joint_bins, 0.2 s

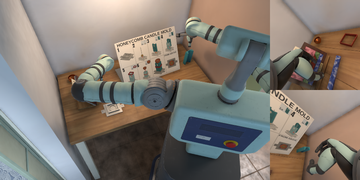R joints 94 1 -73 48 84 -96 92, 554 119 269, -5 -14 -99, 100 3 -5, 16, tips 14 20 91, 14 60 92, 5 36 62. L joints -20 81 -1 101 74 -92 137, 272 620 113, 3 -11 -99, 7 -99 11, 21, tips 13 -16 104, 13 -63 105, 5 -36 62. Torso joints 387. Base. Camera -469 209 1077, 60 14 -79, 23 -97 0

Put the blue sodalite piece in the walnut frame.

130 128 132 122 131 129 122 50 128 128 128 128 128 128 128 128 128 164 119 96 113 144 82 168 65 128 128 128 128 128 128 128 128 128 128 128 128 128
